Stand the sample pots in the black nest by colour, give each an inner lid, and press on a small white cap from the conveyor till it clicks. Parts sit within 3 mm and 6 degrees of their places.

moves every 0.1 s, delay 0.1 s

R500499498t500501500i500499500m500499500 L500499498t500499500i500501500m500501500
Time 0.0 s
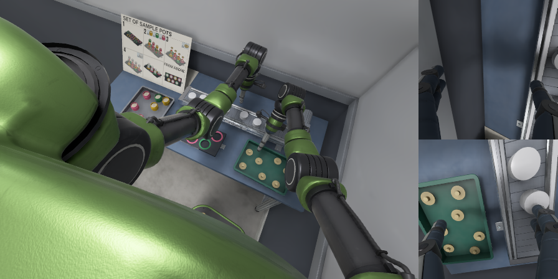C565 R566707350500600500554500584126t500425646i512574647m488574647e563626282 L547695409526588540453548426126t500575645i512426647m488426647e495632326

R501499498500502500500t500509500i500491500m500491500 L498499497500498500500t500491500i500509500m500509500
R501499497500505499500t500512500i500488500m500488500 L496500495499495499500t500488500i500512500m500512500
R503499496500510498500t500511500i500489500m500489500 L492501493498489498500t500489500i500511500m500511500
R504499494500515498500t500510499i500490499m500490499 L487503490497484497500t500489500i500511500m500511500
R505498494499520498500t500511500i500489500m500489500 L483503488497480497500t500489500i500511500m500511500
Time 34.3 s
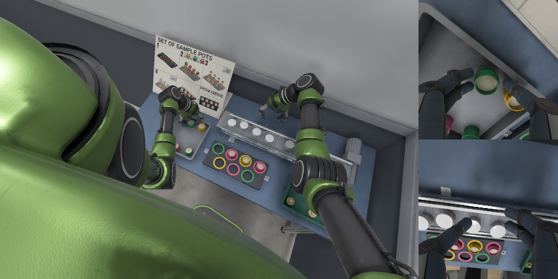C565 R570696368500600500598500478050t500466645i512533647m488533647e568627280 L477726378500600500599500512043t500530646i512471647m488471646e460655291

Lt500495500i500506500m500505500
Lt500499500i500501500m500501500
Lt500495498i500504498m500503499
Lt500490497i500508497m500507498
L500499499t500486495i500511496m500510497
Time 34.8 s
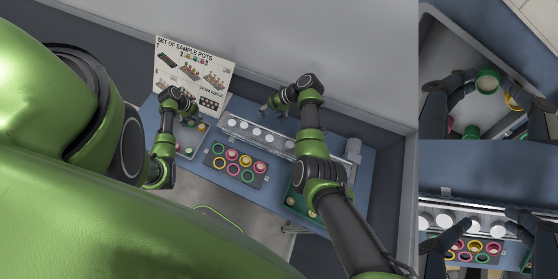C565 R570696368500600500598500478050t500466645i512533647m488533647e568627281 L476726378500600500599500512034t500526645i512475647m488475647e460655290

L500493499t500487496
L500487499
L500477498m500510497
L502472496
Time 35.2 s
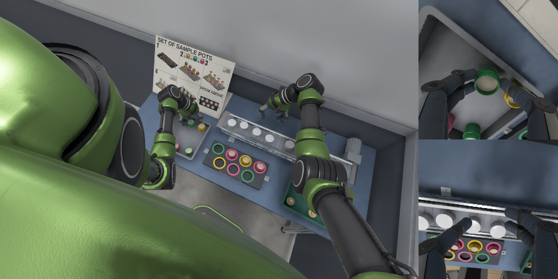C565 R570696368500600500598500478050t500466645i512533647m488533647e568627280 L476724378500600500599500512032t500525645i512476646m488475646e460655290

L512472487
L524478475
L537485462
L544490454
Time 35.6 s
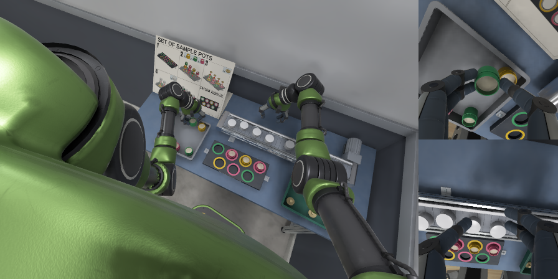C565 R570696368500600500598500478050t500466645i512533647m488533647e568627280 L481715373500600500599500512032t500525645i512476646m488475646e461656286

L548493449
L549495448
L549497448
L549498449
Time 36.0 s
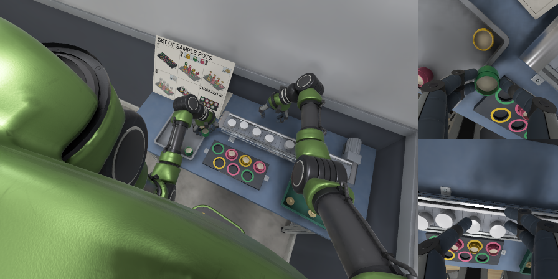C565 R570696368500600500598500478050t500466645i512533647m488533647e568627281 L497713357499600500599501512032t500525645i512476646m488475646e460657272

L549498449
L550498449
L550499448
L550500448
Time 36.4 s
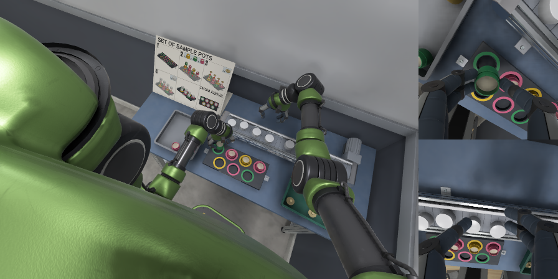C565 R570696368500600500598500478050t500466645i512533647m488533647e568627281 L514713340499600500599501512032t500525645i512476646m488475646e455656263

L549501448
L549502448
L549504449
L548506452
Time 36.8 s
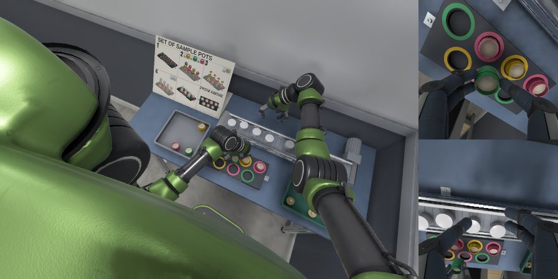C565 R570696368500600500598500478050t500466645i512533647m488533647e568627281 L531713323499600500599501512032t500525645i512476646m488475646e450656263

L539509461
L528511472
L515508484
hold
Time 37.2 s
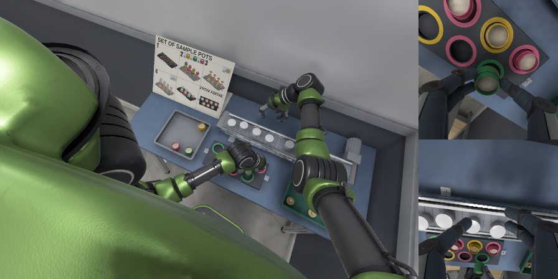C565 R570696368500600500598500478050t500466645i512533647m488533647e568627281 L544716311499600500599501512032t500525645i512476646m488475646e450656268

L501501497
hold
hold
hold
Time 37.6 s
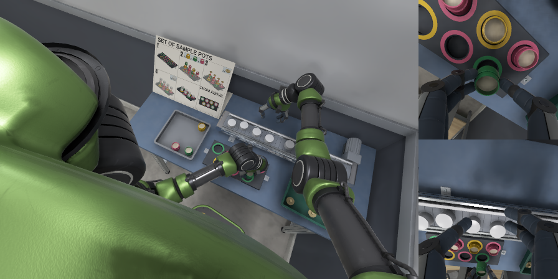C565 R570696368500600500598500478050t500466645i512533647m488533647e568627281 L545717310500600500599500512032t500525645i512476646m488475646e450656268

hold
L500509499
L500518499
L500521499
L500518499
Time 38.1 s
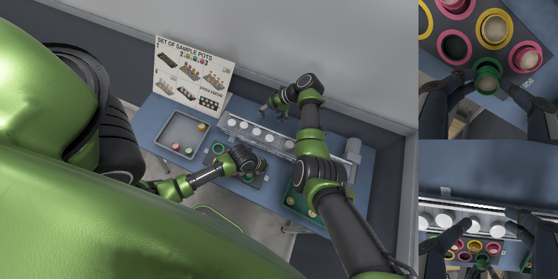C565 R570696368500600500598500478050t500466645i512533647m488533647e568627281 L545721310500600500599500512032t500525645i512476646m488475646e451656268

L499513499
L500510499
hold
L500502499
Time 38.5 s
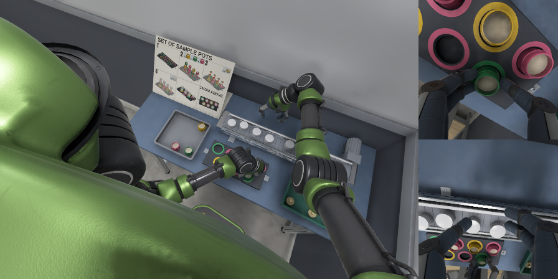C565 R570696368500600500598500478050t500466645i512533647m488533647e568627281 L545726310500600500599500512032t500525645i512476646m488475646e451656269

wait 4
L499500499
hold
hold
Lt500494499i500505499m500505499
Lt500499500i500500501m500500501
